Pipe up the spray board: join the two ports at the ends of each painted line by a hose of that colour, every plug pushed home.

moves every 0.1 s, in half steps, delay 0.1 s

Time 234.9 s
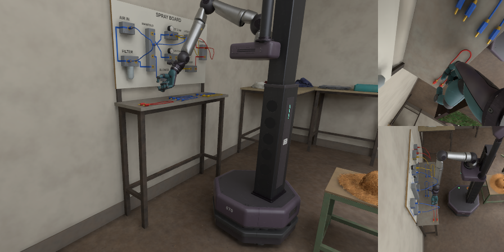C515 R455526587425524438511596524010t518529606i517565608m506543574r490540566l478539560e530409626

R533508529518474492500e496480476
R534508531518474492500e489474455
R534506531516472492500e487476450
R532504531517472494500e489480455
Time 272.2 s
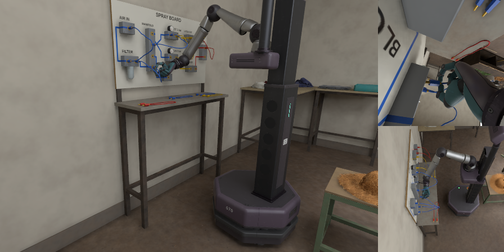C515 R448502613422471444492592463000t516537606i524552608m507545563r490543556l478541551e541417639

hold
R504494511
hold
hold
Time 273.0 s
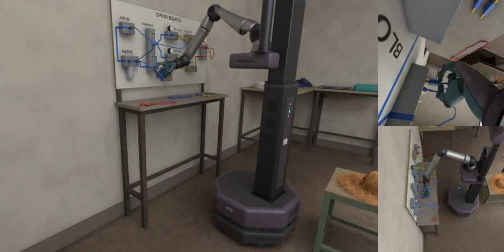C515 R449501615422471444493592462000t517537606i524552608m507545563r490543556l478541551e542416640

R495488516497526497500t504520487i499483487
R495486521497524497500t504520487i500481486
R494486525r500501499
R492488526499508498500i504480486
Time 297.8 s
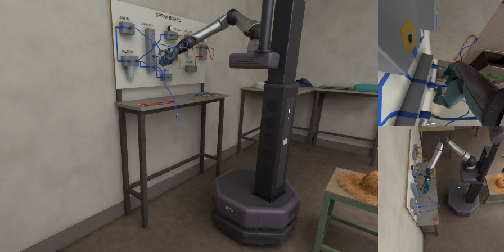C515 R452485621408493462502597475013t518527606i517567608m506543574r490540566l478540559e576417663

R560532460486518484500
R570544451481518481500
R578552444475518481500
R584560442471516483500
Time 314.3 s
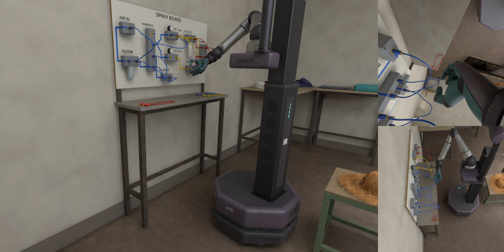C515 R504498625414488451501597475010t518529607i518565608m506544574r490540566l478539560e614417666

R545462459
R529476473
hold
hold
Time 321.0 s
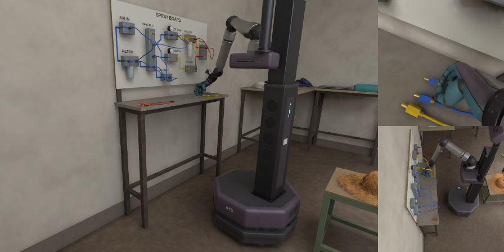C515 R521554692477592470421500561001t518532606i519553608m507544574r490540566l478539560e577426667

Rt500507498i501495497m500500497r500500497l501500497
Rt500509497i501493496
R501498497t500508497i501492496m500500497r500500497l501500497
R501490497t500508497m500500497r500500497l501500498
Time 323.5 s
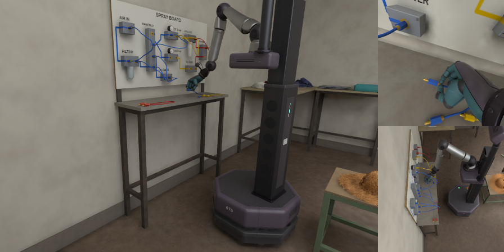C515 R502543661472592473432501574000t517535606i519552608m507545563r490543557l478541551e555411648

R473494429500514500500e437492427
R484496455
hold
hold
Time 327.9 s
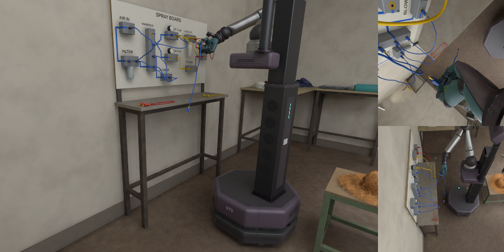C515 R518467611435488425478598503000t517536607i520550608m507545562r490543556l478542551e639408652

R492590509449516499500e503648569
R484602508451516498500e497660565
R474602511453516497500
R464596519454516497500
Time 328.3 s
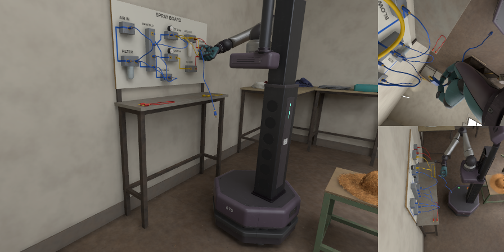C515 R517477614428468438478595477000t517536607i520550608m507545562r490543556l478542551e642429662

R451582530461514497500
R438564542470512498500
R430538554480508498500t502510495i502492494
R423516560t502509496i502492495
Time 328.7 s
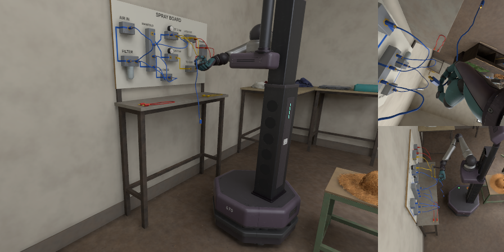C515 R510490619423456453476588458000t517536607i520550608m507545562r490543556l478542551e637451668

R421494565t502506498i501495497
R421478565
R423466565m500500501l500500501e432480519
R424460562e434476516
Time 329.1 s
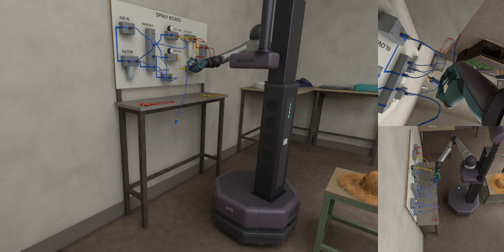C515 R498491629422455456476586455000t516536607i519550608m507545562r490543556l478542551e627454672

R429462558e437476513
R437464551e440478510
R449470543e454484507
R460476533500500500500e461490505
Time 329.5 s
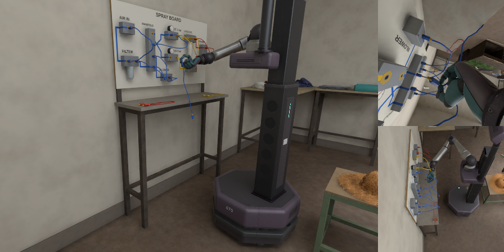C515 R487486638422455456476586455000t516536607i519550608m507545563r490543556l478542551e617450674

R476484521e480492503
Rt501506496i501494496e490496501
Rt502507496
Rt502508496i502493495
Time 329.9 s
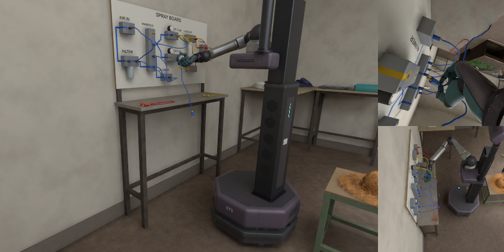C515 R481483643422455456476586455000t516536607i519550608m507545563r490543556l478542551e612448675

Rt502509495i502492494
Rt502510495i502491494m500500499
Rt502511494i502490493l500500499
hold
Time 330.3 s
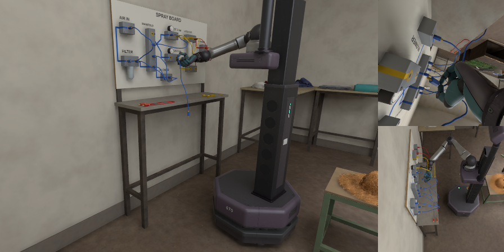C515 R481483643422455456476586455000t516536607i519550608m507545563r490543556l478542551e612448675

hold
hold
hold
hold
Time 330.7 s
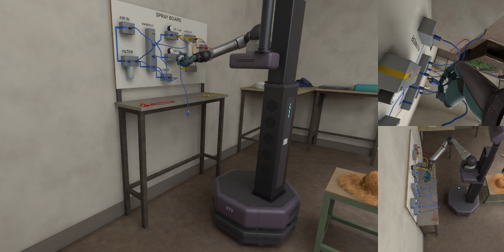C515 R481483643422455456476586455000t516536607i520550608m507545562r490543556l478542551e612448675

hold
hold
hold
hold
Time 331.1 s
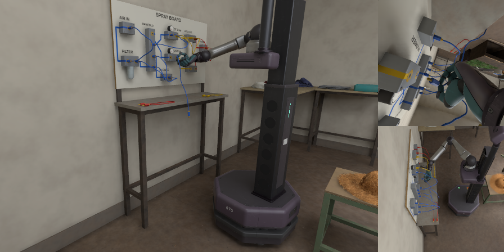C515 R481483643422455456476586455000t516536607i520550608m507545562r490543556l478542551e612448675

hold
hold
hold
hold
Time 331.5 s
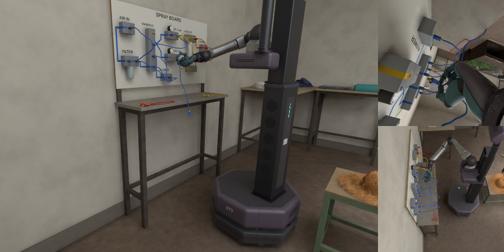C515 R481483643422455456476586455000t516536607i520550608m507545562r490543556l478542551e612448675

hold
hold
hold
hold
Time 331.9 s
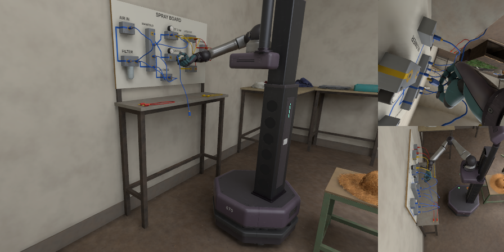C515 R481483643422455456476586455000t516536607i520550608m507545562r490543556l478542551e612448675

hold
hold
hold
hold
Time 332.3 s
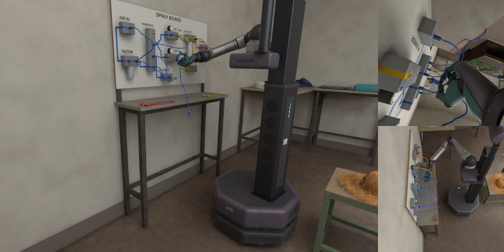C515 R481483643422455456476586455000t516536607i520550608m507545562r490543556l478542551e612448675

hold
hold
R499498496
R488498489
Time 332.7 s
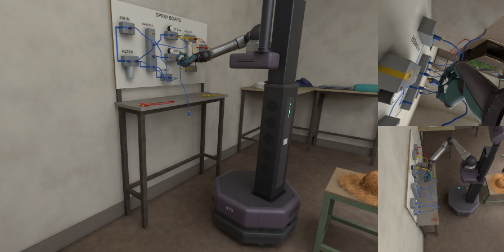C515 R481483643422455456476586455000t516536607i520550608m507545562r490543556l478542551e612448675

R474496479
R455496467
R441498457
R434498461
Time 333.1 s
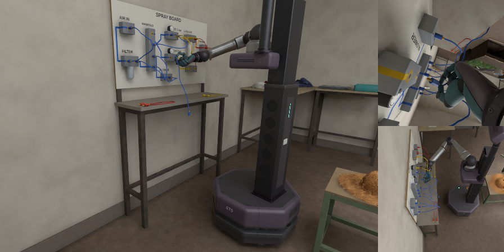C515 R478483641422455456476586455000t516536607i520550608m507545562r490543556l478542551e609449675

R437498471t502510495i501491494
R448498490t502507497i501494496
R462500507t502506497i500495496
R482500517m500500501l501500501
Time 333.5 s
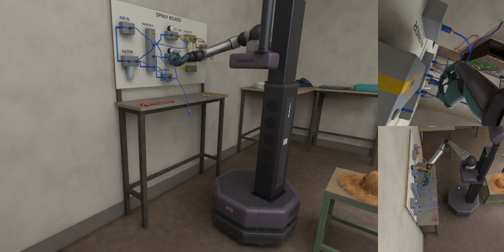C515 R469482636423455456476586455000t516537607i520550608m507545562r490543556l478542551e599450676

R502502518i500495497
R515504514
R525506511e522508501
R527510510
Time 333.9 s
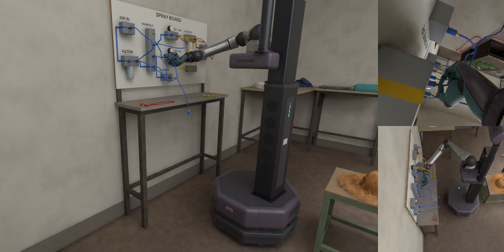C515 R466483639422455456476586455000t516537607i520549607m507545563r490543556l478542551e598450675

R527512512
R526514514
R524512515
R519510512
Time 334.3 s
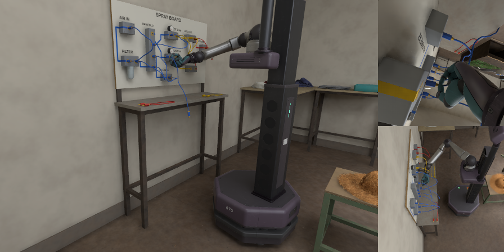C515 R470485641422455456476586455000t516536607i520549607m507545563r490543556l478542551e601451676

R515506506
R514502493
R518498483
R528498482
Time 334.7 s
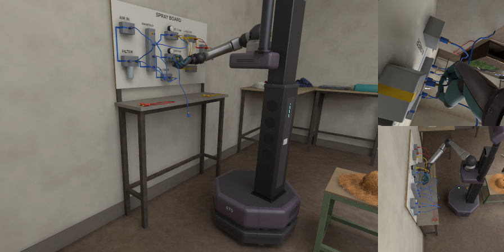C515 R473486642422455456476586455000t516536607i520549607m507545563r490543556l478542551e603452676

R534498488
R538498500
R537498509
R530498513
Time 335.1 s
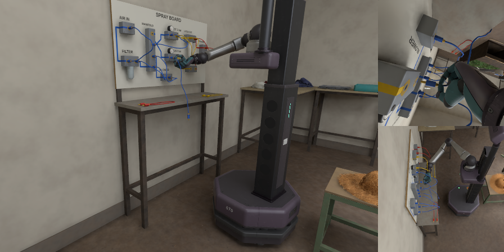C515 R477486640422455456476586455000t516536607i520549607m507545563r490543556l478542551e608451675

R522496514
R513496508
hold
hold
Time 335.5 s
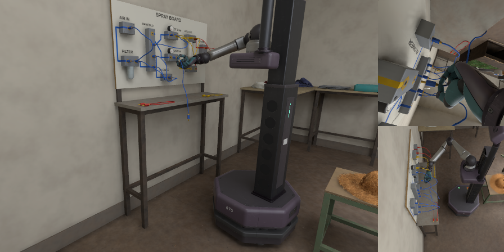C515 R481486642422455456476586455000t516536607i520549607m507545563r490543556l478542551e611450675

hold
R501496502496498495500
R500492506492496490500
R499490509488494485500
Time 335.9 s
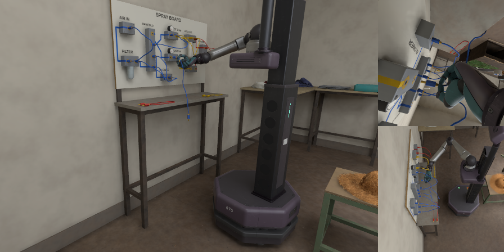C515 R481486643422455456476586454000t516536607i520549607m507545563r490543556l478542551e611450675

R499490509488494485500
R495492510490494489500
R493494511
R489498510
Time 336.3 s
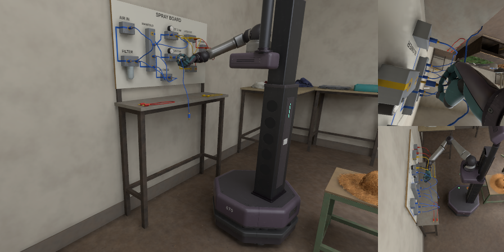C515 R481485644420458456484584449000t516536607i520549607m507545563r490543556l478542551e609445675

R490498508e490506501
R490498508
R492498507
R492498507
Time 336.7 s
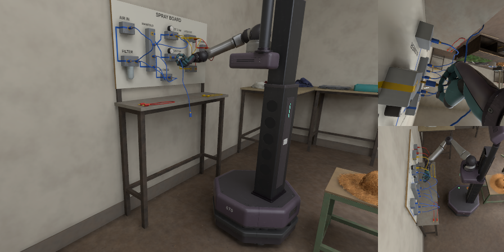C515 R479485646420459456486584448000t516536607i520549607m507545563r490543556l478542551e606445675

R492498507
Rm500500501r500500501
Rm500500502r500499501l500499501
Ri501496498m500499502r500499502l500499502
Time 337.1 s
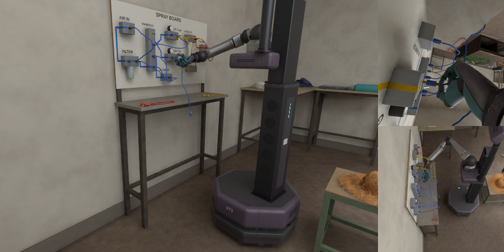C515 R478484647420459456486584447000t516538606i520548607m507545563r490543556l478542551e605445675

Rt502505498i501495497
Rt502506498
Rt502507497i500497497
Ri500496497l501500500
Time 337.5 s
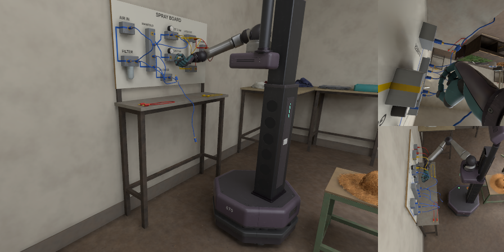C515 R477484647420459456486584447000t517538606i521548607m507544565r490542558l478541553e605445675

Rt501508496r500500499l501500499
Rt501504498i500498498m500501498r500501497l500501498
Rt501501499i499500500m500501499r500501498l500501499
Rm500500501r500500501l500500501
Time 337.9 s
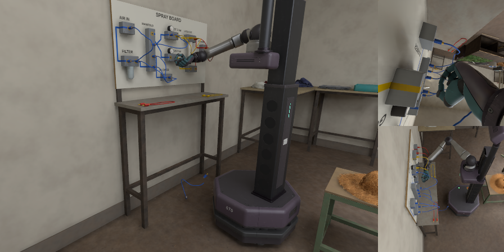C515 R477484647420459456486584448000t517539606i520549607m507544565r490542558l479541553e605445675

Ri501500500m500499503r500499503l501499502
Rt501501499l501499502
hold
R508502497499500503500m500500501r500499501l500500501
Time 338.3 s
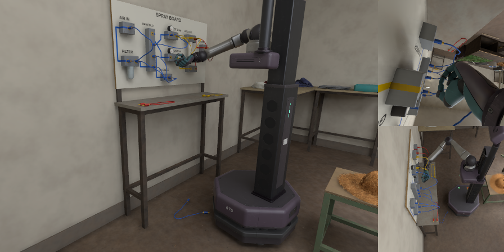C515 R477484647420459456486584448000t517538606i520550607m507544567r490542559l479541553e605445675

R526506495492500507500t500498500i499504500m499500503r500500502l500500502
R549512489482500515500t500493502i498511501m499500506r500498503
R577514478474500522500t500490502i498514501m500500506r500498504
R601518467469500527500i498510500l500500502
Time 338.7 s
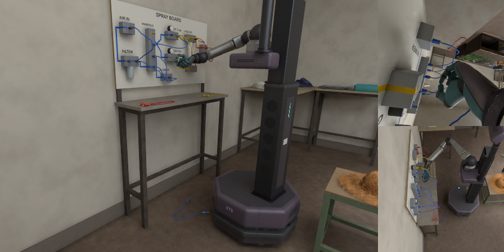C515 R480485647422455457483582445000t517536606i520555607m506544570r490541561l479540555e608449675

R620518455471500527500t501497499m500500502r500500502e619596472
R632520448477500520500r500500502e624576462
R639518444t500500499l500500502e628542454
R641518441496500506500r500501501
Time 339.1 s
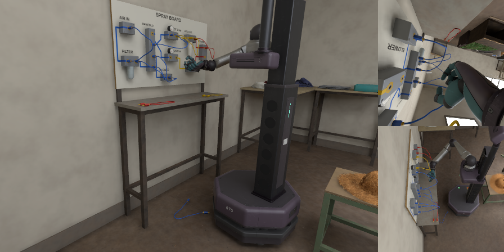C515 R495488643428441465474570434010t517529607i518565607m506544574r490540564l478540557e625463672

R642518441505500496500l501499502
R641518441515500488500
R632518448524498479500
R617516453529498475500e580384445
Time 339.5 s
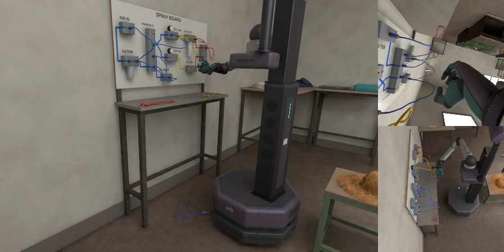C515 R517491634429438467472568432010t517529606i518565607m506544574r490540566l479540559e645461664

R595514463531498474500e559386450
R570510470526498478500e541406459
R542506481518498485500
hold
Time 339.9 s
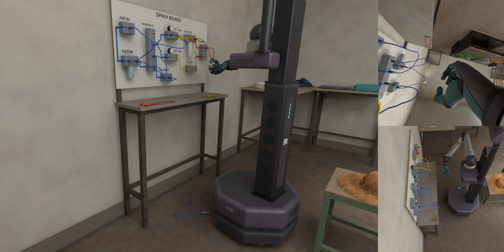C515 R536494626422454458482581444010t517529606i518565607m506544574r491540566l479540560e656444656

hold
hold
R501500497
hold
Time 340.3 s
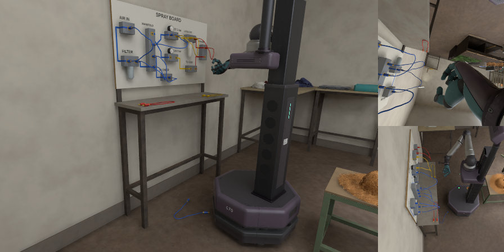C515 R538494625420459456485584448010t517529606i518565607m506544574r491540566l479540560e657440654

hold
R499498498507500496500
R499494496514500493500
R497490492527500486500
R497486491534500482500
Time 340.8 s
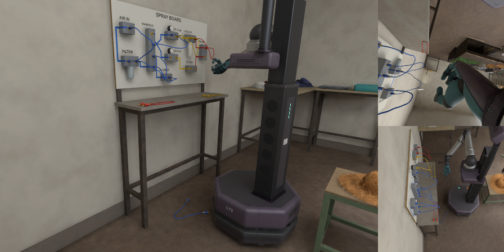C515 R538494625420461455487586450010t517529606i518565607m506544574r491540566l479540560e657438654

R496484489542500479500
R495482487543500477500
R495482485545500476500
R495480485545500476500
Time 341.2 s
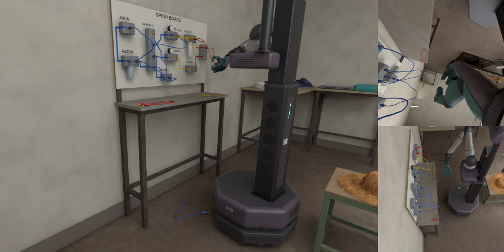C515 R537493623417482448498596471010t517529606i518565607m506544574r491540566l479540560e653422651

R495480485545500476500
R495480487545500476500e447382438
R495482487545500478500e442384429
R495482487545500478500e436388418
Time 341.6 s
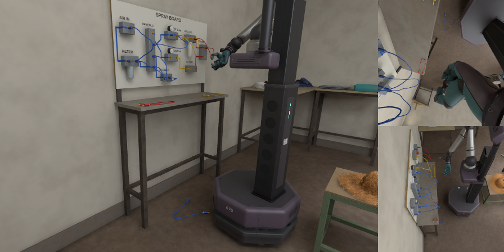C515 R536490621416506446511599495010t517529606i518565607m506544574r491540566l479540560e645402644

R495482485545500478500
R495482485543500477500
R497482486541500477500
R498484488540500480500
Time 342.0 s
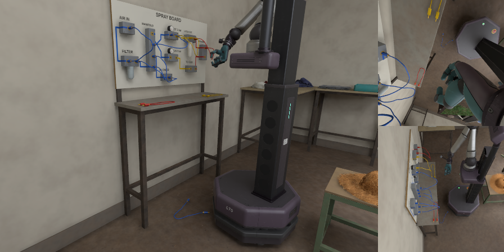C515 R536488620418529451523596519010t517529606i518565607m506544574r491540566l479540560e634384630

R499488490534500482500
R499492492527500486500
R500496494518500492500
hold
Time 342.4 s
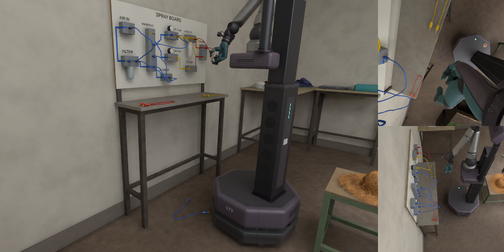C515 R535487618422545458532588536010t517529606i518565607m506544574r491540566l479540560e624373612

hold
hold
hold
hold
B496501500
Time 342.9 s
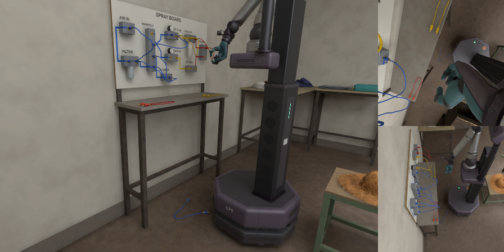C515 R535487618422547459532586538010t517529606i518565607m506544574r491540566l479540560e622371608

B484505500
B470509500
R504498492500500500500 B462511500
B466510500
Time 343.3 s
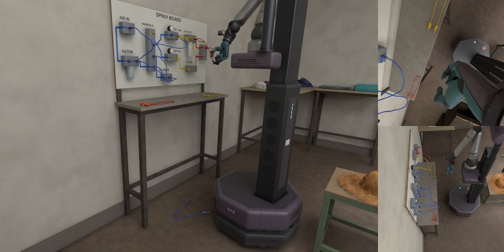C515 R538487613422547459532587538010t517529606i518565607m506544574r491540566l479540560e625371602

B480506500
R496500508 B494506500
B499516500
B498531500
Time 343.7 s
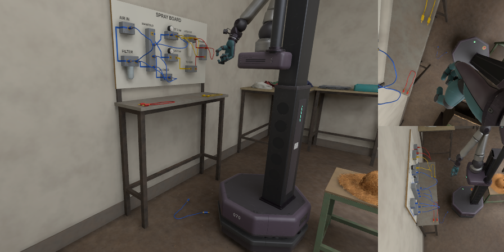C515 R543487602422547459532586538010t517529606i518565607m506544574r491540566l479540560e628371593

B494546500
B492554500
B491556500
B492551500
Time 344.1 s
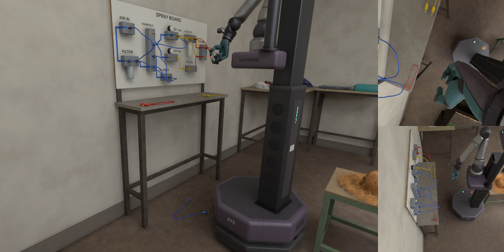C515 R531487590422547459532587538010t517529606i518565607m506544574r491540566l479540560e617371580

B493541500
B496527500
B498512500
B497508500
